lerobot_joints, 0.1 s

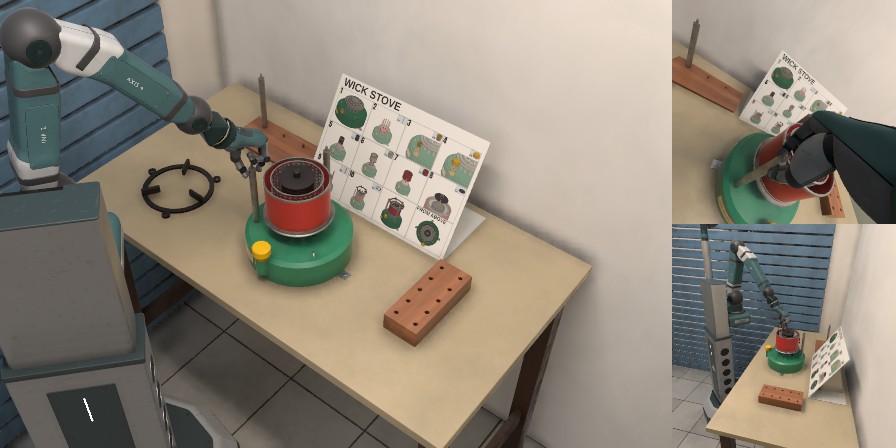R joints 70 2 139 0 0, 221 -391 232, 1 -3 -100, 35 -94 3, 8, tips 15 31 125, 16 63 125, 6 44 70. Torso joints 667. Base. Camera -1178 -327 1427, 70 -13 -70, -18 -98 0
{"j1.pos": 69.6, "j2.pos": 2.2, "j3.pos": 138.8, "j4.pos": 0.0, "j5.pos": -0.3, "grip.pos": 8, "thumb_x.pos": 14.7, "thumb_y.pos": 30.8, "thumb_z.pos": 125.2, "index_x.pos": 15.5, "index_y.pos": 62.6, "index_z.pos": 125.4, "middle_x.pos": 6.3, "middle_y.pos": 44.4, "middle_z.pos": 70.0, "t1.pos": 667.5, "forward.pos": 0.0, "left.pos": 0.0, "turn_left.pos": 0.0}

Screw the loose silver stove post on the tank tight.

{"j1.pos": 69.7, "j2.pos": 2.2, "j3.pos": 138.8, "j4.pos": 0.0, "j5.pos": -0.3, "grip.pos": 7, "thumb_x.pos": 4.7, "thumb_y.pos": 32.8, "thumb_z.pos": 125.2, "index_x.pos": 24.5, "index_y.pos": 61.5, "index_z.pos": 125.4, "middle_x.pos": 6.3, "middle_y.pos": 44.3, "middle_z.pos": 70.0, "t1.pos": 667.5, "forward.pos": 0.0, "left.pos": 0.0, "turn_left.pos": 0.0}
